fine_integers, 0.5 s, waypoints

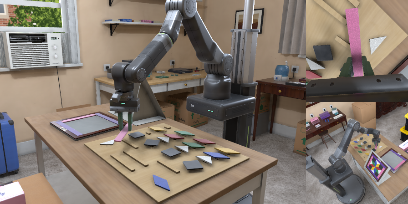R 668 40 70, -1 0 -100, 68 -73 -1, 25. Base. Camera 1174 888 428, -59 -77 -25, -80 60 0
66761,3961,7044,-29179,-11518,99,2533,0,0,0

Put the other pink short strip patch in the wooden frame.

66731,-9461,5831,-31015,-4788,149,1942,5,4,-4
